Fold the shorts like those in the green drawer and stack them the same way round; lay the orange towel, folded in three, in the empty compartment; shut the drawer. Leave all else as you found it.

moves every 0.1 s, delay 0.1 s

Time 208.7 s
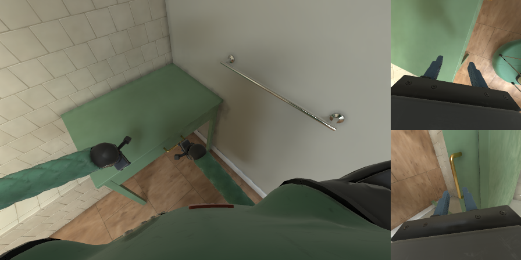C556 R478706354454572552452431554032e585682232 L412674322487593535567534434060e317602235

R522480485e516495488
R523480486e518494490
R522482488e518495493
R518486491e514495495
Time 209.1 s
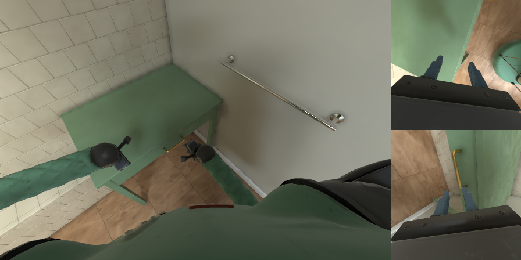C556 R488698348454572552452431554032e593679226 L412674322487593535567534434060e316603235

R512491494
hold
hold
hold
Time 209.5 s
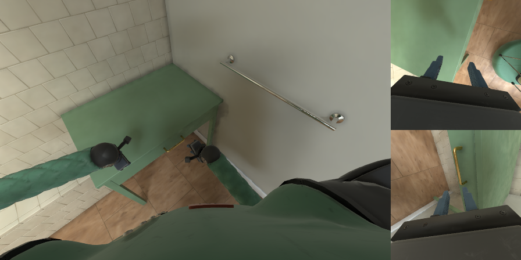C556 R491695346454572552452431554032e598678224 L412674322487593535567534434060e316602235

hold
hold
hold
hold
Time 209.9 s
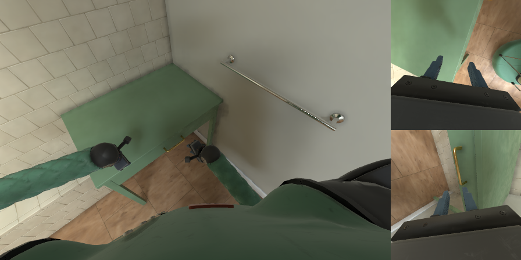C556 R491695346454572552452431554032e598678224 L412674322487593535567534434060e316602235

hold
hold
hold
hold
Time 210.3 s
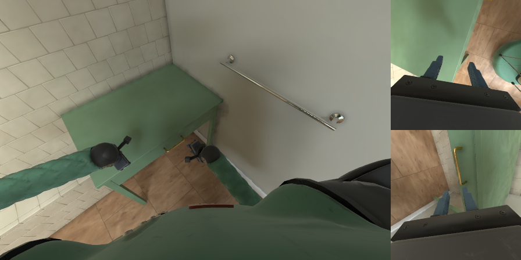C556 R491695346454572552452431554032e598678224 L412674322487593535567534434060e316602235

done
